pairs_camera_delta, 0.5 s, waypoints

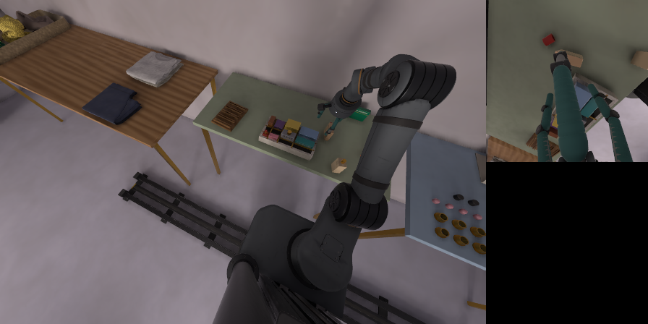R 432 -196 821, 12 24 96, 69 68 -25, 100. Base. Camera 753, 0 -46 -89

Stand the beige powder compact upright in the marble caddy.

position x=+16 y=+0 z=+29 rotation rx=-15.0 ry=-17.8 rz=-28.0 | base forward=+0 left=+0 turn_left=+0.0
